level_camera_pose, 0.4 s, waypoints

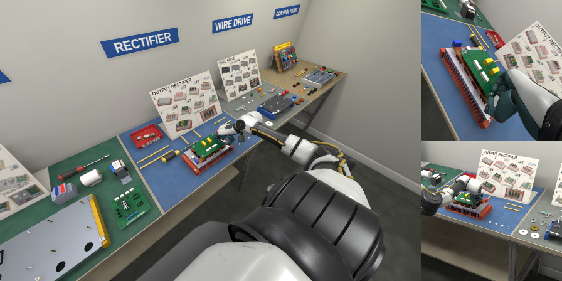R 62 619 537, -7 100 3, -93 -8 35, 6, tips 18 32 106, 18 62 108, 6 43 74, -10 40 65, -22 40 58. Base. Head -40 48. Camera 699, 0 74 67, 100 0 0
R516655384493600503407492535006t500500500i500500500m500500500r500500500l500500500 B500500500 E500500

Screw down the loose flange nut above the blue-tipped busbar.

R515655384492600501401492511006m500500499r500500501l501500501
